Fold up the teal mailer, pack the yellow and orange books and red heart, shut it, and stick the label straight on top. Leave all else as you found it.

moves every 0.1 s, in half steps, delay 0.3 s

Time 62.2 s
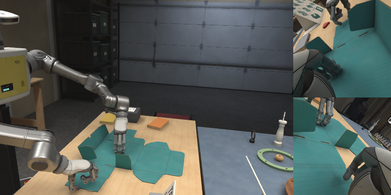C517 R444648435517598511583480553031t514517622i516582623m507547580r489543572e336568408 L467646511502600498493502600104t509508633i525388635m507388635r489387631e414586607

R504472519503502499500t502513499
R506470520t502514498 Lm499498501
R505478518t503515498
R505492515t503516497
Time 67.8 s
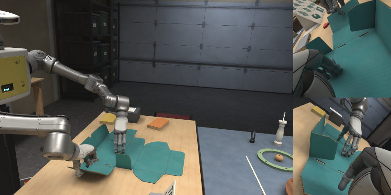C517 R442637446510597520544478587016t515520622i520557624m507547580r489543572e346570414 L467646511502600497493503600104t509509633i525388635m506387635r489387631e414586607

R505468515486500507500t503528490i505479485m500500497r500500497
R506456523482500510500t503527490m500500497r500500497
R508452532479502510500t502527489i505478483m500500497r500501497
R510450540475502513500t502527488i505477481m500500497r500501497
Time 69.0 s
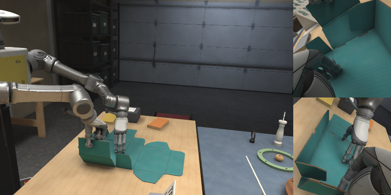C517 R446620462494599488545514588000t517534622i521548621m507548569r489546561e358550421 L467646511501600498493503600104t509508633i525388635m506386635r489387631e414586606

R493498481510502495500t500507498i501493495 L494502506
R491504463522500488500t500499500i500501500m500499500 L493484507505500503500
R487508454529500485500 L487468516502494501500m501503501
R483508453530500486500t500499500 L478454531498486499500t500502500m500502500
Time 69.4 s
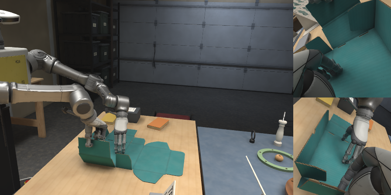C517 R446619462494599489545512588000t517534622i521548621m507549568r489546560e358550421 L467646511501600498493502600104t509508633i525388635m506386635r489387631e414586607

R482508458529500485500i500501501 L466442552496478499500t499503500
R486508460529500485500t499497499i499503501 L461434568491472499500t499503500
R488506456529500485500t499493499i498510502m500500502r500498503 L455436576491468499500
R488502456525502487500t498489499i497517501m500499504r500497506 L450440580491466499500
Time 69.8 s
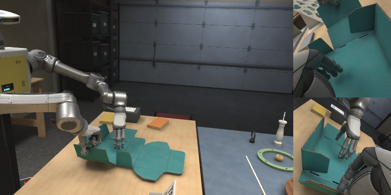C517 R444621453505599510545489589001t516531623i521550622m507548568r489546560e349557414 L464639515501600498486502599103t509507633i525388635m507388636r489387631e415584614

R489492469510510495500t498489500i497521501m500499508r500497507e483502489 L448446581491468499500
R493478486495518504500t498490504i498518500m500499508r500499506e485470486 L448454581491470499500
R495466492487524508500t498491507i498515500m500500507r500500505 L454464570494474498500
R497468498487522508500i499509500m500500505 L467476555496482499500
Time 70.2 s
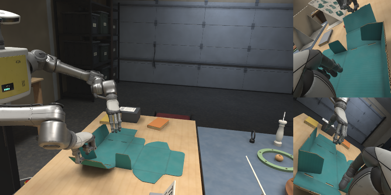C517 R443622444514595527544469584015t515523622i519563623m507547571r489544564e342565411 L455626531505600492463509592104t509510633i525388635m507388636r489387631e409584637

R504482519488514507500t499497502r500500502 L481488529497490501500
R513496546491508506500t500501499r500500501 L493496510
R520506575491504506500t501502498r500500501
R523506596490504508500t501503497e550480530
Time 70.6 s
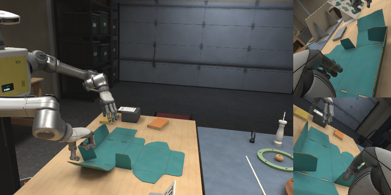C517 R442616443513598518558478578035t513513628i517581623m507547579r489543570e338557407 L446619544508599488449515584104t509510633i525388635m507388636r489387631e401586653

R524504606488504507500e563476539
R525504609488504507500t501502497e566478545 Le506496499
R525508609488504507500t501502497e567486551
R525502602488504507500t501503497e567484555
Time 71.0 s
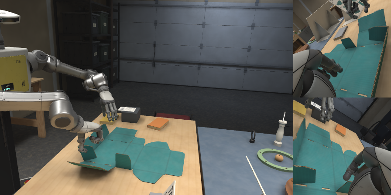C517 R447617459507599511562487577032t514516626i517581623m507547580r489543571e344553411 L447619544508599488448514584104t509510633i525388635m507388636r489387631e400585654

R519504584491504506500e558492550
R514502564492504505500e544494543
R506502535t500501500
hold
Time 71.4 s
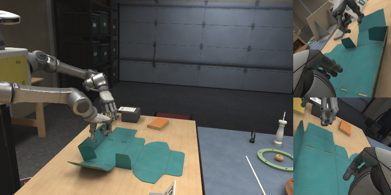C517 R452619480501600502565497576029t514518622i517581623m507547580r489543571e358548421 L446619544508599488448514584104t509510633i525388635m507388636r489387631e400585655

hold
hold
R497498501
hold
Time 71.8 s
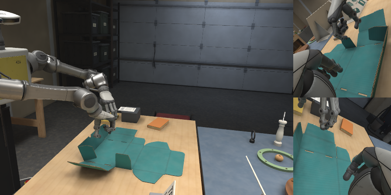C517 R454620487500600500566500575028t515520622i517581623m507547580r489543571e363547426 L446619544508599488448514584104t509510633i525388635m507388636r489387631e400585655

hold
R496496499
hold
R496498499
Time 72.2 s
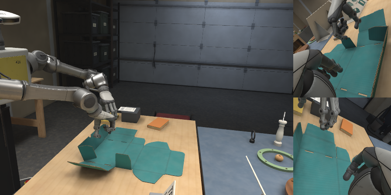C517 R454620487500600500566500575028t515520622i517581623m507547580r489543571e363547426 L446619544508599488448514584104t509510633i525388635m507388636r489387631e400585655

hold
hold
Rt500500501i500502502m500500501
Rt499495506i501509507m499501512r500499505
Rt496485512i503520512m498513535r499501526
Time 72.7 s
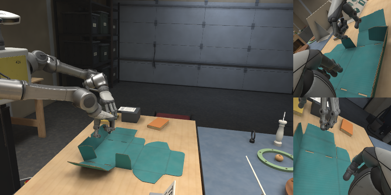C517 R453620487500600500566500575028t515520622i517581623m507547580r489543571e363547426 L446619544508599488448514584104t509510633i525388635m507388636r489387631e400585655

Rt495475510i506525509m499544550r498529554
Rt496477505i507517504m500557542r498559554
Rm501547519r501560533
Rt499493499i503504499m501529503r501539507
Rr501519498
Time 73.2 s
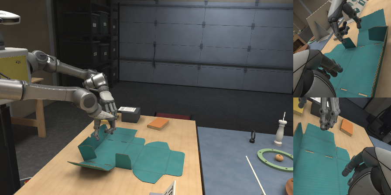C517 R453620487500600500566500575059t511505633i519602635m505559616r488544600e363547426 L446619544508599488448514584104t509510633i525388635m507388636r489387631e400585655

Rr500511498
hold
Rm500501500 Lm499501500
Li497500500m499518498r500509501
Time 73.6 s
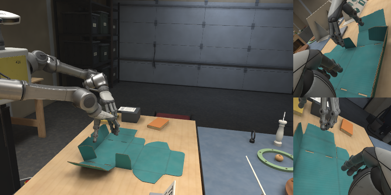C517 R453620487500600500566500575104t509490633i525611635m506610635r488606632e363547426 L446619544508599488448514584104t509510633i525388635m507388636r489387631e400585655

Li494500500m498547484r499540495
Li493500500m500560458r500566467
Li494500500m501543450r500557446
Lm502519462r502529451
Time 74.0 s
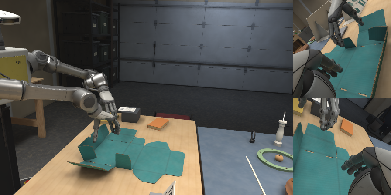C517 R453620487500600500566500575104t509490633i525612634m506612635r488613631e363547426 L446619544508599488448514584104t509510633i524388635m506392636r489388632e400585655

Lr501506473
Lm500501495r501502491
Lr500499495
hold
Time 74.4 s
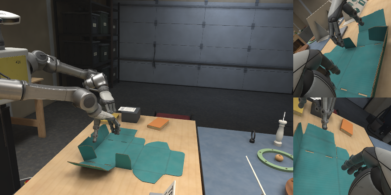C517 R453620487500600500566500575104t509490633i525612634m506612635r488613631e363547426 L446619544508599488448514584073t509510633i517388634m506452586r489457583e400585655

hold
Lr500500499
hold
hold
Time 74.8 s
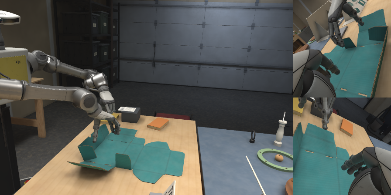C517 R453620487500600500566500575104t509490633i525612634m506612635r488613631e363547426 L446619544508599488448514584073t509510633i516388634m506453581r489456572e400585655

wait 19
R503510502t501504501i500496501m500498500r500498500 L494504501t500497500i500506501
R508526505t501507501i500492501m500495500r500494500 L490510501t501494500i500510501
R508544510m500494501 L487518501t501491500i500512501
R505554510t501504500m500494500r500494500 L484522502t502490500i500511500
R499560509t500503500i500498500m500498500 L483524504t502490501i500510498
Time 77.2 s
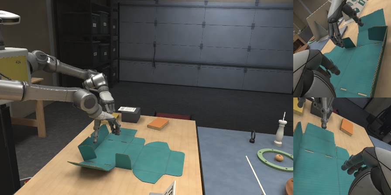C517 R454621487500600500566500575103t509492634i525610635m506612635r488612631e363548426 L446620545508599488448514584069t509508633i516392635m506453581r489457571e400585655

R494562506t500518501i499490501m500495500e508538513 L483522504t502489497i500510494
R488562497t500501500i500500499m500498500e500534507 L482524502t502489494i500510491
R484558487501502498500i500502500e499534502 L483526504t503489490i500510490
R488544490e496528502 L486524500t502492492i500504495
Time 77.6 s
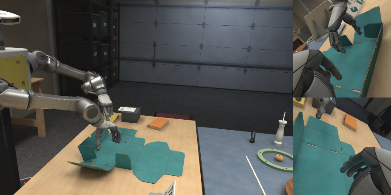C517 R455633489500600500566500575090t510498634i525603636m506605635r488605631e366555429 L443625545508599488448514584050t511496634i516407634m506453581r489457571e398588656

R492536497 L486528500t501496495i500503497
R499524502 L491524499t501498497
R496526502 L492530497
R494522498 L498528496500502500500t500500501i500501500
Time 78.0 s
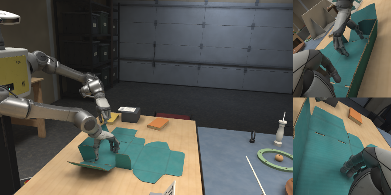C517 R453645487500600500566500575088t510500634i525603636m506603635r488605631e365561429 L440630545508599488448514584031t514482624i516417624m506453581r489457571e395592656

Rm501503501 L502528494t500496503i501507499m500500498r500500499
L503528492t500499500i500500501m500500499r500499500
L500528493i500498500r500500501
Rm501504502 L501522496m500500501r500500501
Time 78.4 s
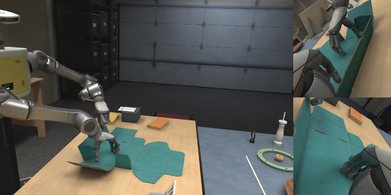C517 R454646488501600500566499575088t510498634i525603636m506602634r488605631e365563430 L439636545508599488449514585030t514482623i516419623m506453581r489457571e393596656

Rt500501500 L502516497t500500499
Ri500500499m501505502 L501508496
hold
Rm501506502
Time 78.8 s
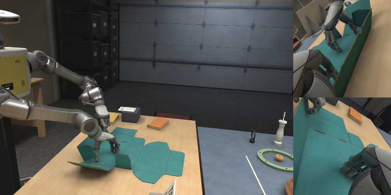C517 R454646488501600500567499575088t510498634i525603636m506602634r488605631e365563430 L440642544507599488449514585029t515481622i517418623m506453580r489457572e392599654

Ri500501500
Rt500501500
Rm501507501
L501500498m501500501
hold
Rm501507501
Rm501508501 Lm499500500
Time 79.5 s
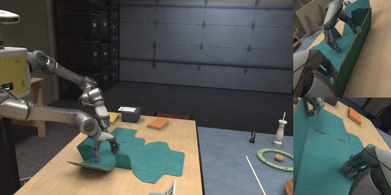C517 R454646488502600501567498574088t510498633i525604635m507602635r488605631e365563430 L440642544507599488449514585028t515480622i517418623m507453580r489457572e392600654

Lm499500499
hold
L518500495500502500500
Rm500509501 L546500487500504500500
R496522499 L563492476500512500500
Rt500500501 L561480468500524500500
L550472456500532500500
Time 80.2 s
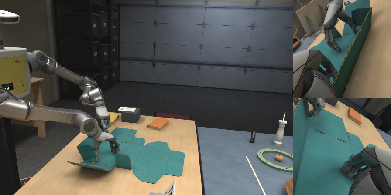C517 R453646488502600501567498574088t510499633i525604635m507603635r488605631e365563430 L441643543507599488449514585028t515480622i517418623m506453580r489457572e393599653

Rm500510501 L534470444500532500500
L513474432500530500500
Rm500511501 L495484427500530500500
Rm500512501 L478494431500530500500
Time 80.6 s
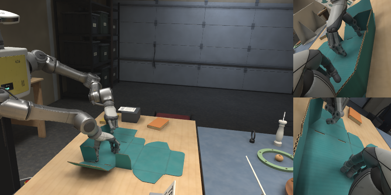C517 R454646488502600501567499574088t510498634i525604635m507602635r488605631e365563430 L453640537505599487463514592030t514482622i517418623m506453580r489457572e403590645

L463504436500528500500t501497500
L453514448500528500500
Rt500500499m500512500 L442524460500528500500
Rm500512500 L453522477500522500500
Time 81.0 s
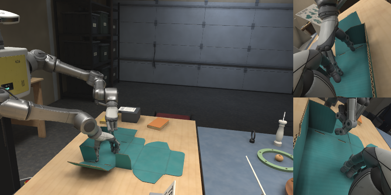C517 R454646488502600501567499574088t510499634i525604635m507602635r488605631e365563430 L453636522502599486484514598030t514482622i517418623m506453580r489457572e411584632

L475510491
Rm500512500
hold
Rm500512500
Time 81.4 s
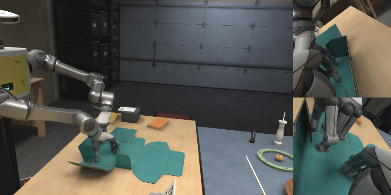C517 R453646487502600501567498574088t510499634i525604635m507603635r488605631e365563430 L442640513500599486504514599028t515479622i517418623m506453580r489457572e412585626

hold
Rm500509501 L500502500t500501500
hold
Rm500508501
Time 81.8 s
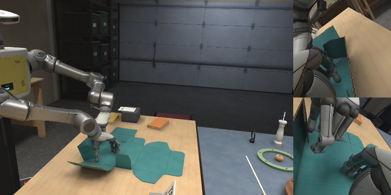C517 R454646488502600501567499574090t510499633i525604635m507606635r488605631e365563430 L441640513500599486504514599027t515479622i517418623m506453580r489457572e412585626

Rt500500501m500507501
Lt500501500
Rm500506501
L505500503
Ri500499500m500505500 L522492514500490500500t500501500
Rt500507501i500495501m500499500 L541484524500480500500
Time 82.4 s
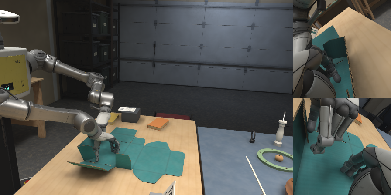C517 R454646488502600501567498574090t510499634i525604635m507606635r488605631e365563430 L441640513500599486504514599028t515480622i517418623m506453580r489457572e412585626

Rt500513501i500492501m500496500 L550480533500476500500t500501500
Rt500517501i500491501m500495500 L548482536500476500500
Rt500516501i500494501 L544486543500476500500
Rt500514501i500495501m500496501 L538490548500476500500
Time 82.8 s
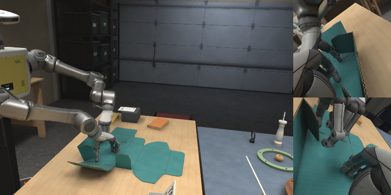C517 R454646488501600500567499575089t510498634i525601636m506605635r488605631e365563430 L447638517501599486495514599029t515480622i517418623m506453580r489457572e412585628

Rt500511501i500497501m500497501 L533498552498480499500
Rt500509501 L529506555497484498500
Rt500509501 L532512571497484498500
Rt500512501i500496500m500496501 L537514586497482498500
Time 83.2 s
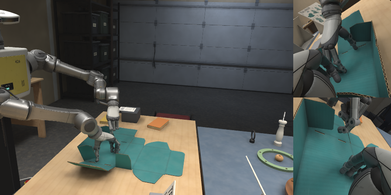C517 R454646488501600500567499575088t510499634i525600636m506605635r488605631e365563430 L456635526503599486478514597029t515481622i517418623m506453580r489457572e410583634

Rt500514501 L543518595497480498500e475498557
Rt500514501i500495501 L544520598497478498500e473496556
Rt500513501i500496501 L542520597496478499500
Rt500511501i500497501m500497501 L540520593497480498500
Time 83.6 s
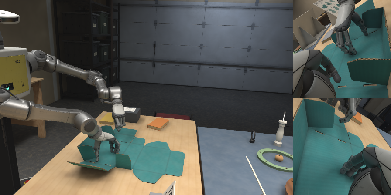C517 R454646488501600501567499575088t510499634i525600636m506605635r488605631e365563430 L463638543506599484466517593029t515481622i517418623m506453580r489457572e405584645

Rt500511501 L534518577497484498500
Rt500513501i500496500m500496500 L525516557498488499500
Rt500514501i500495500 L514526530500492500500
Rt500515501 L503536507
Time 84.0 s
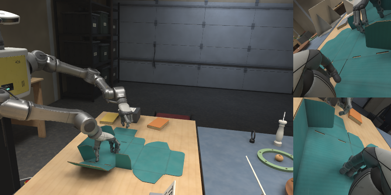C517 R454646488501600501567499575087t510499634i525600636m506605635r488605631e365564430 L473642563510598483453520586029t515481622i517418623m506453580r489457572e399584657

Rt500514501 L498526492
Rt500511501i500497501m500497501 L496508483
Rt500509501i500498501m500498501 L496500481
Rt500507501i500499500 L495500482t500499500
